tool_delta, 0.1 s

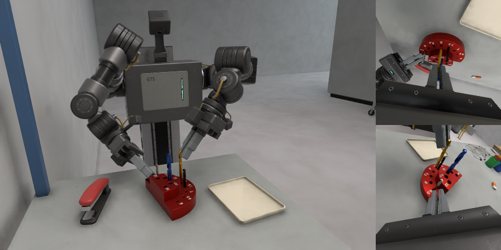R -119 333 649, 69 52 -51, -17 -57 -80, 5. L -19 268 629, -58 76 -30, 47 0 -89, 7. Camera 1230, -1 29 96, 100 4 0

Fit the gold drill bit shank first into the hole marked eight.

R497498503501499500503 L505501507500500500493
